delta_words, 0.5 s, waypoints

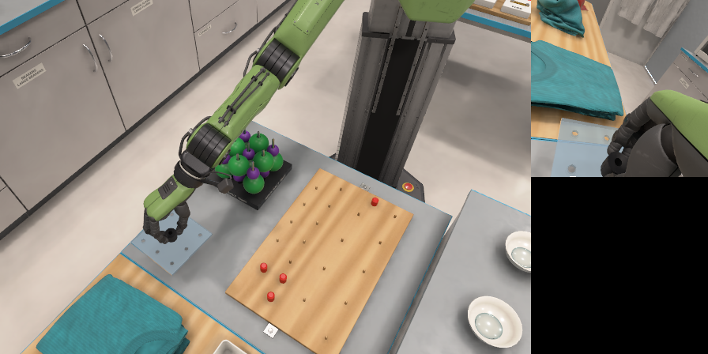R -207 772 455, -6 99 -14, -87 -12 -47, 17, tips 15 28 124, 24 61 125, 6 60 125, -10 41 62. Base. Camera 843, 0 79 62, 100 0 0

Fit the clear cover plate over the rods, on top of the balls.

R up 24 tipaway 0 close 15t501514497i499492498m500493498r500501495 B500500500
